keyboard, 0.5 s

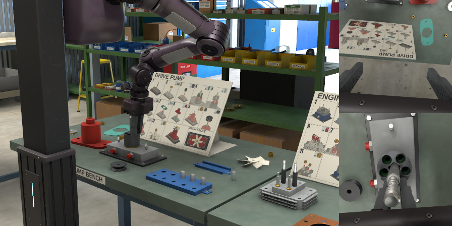R -126 468 1700, -10 99 10, 68 0 74, 13. L -45 25 1961, 0 100 0, -74 0 68, 110. Base. Camera 574, 0 23 97, 100 1 0

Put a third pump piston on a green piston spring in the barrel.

R> d1 r5 z15
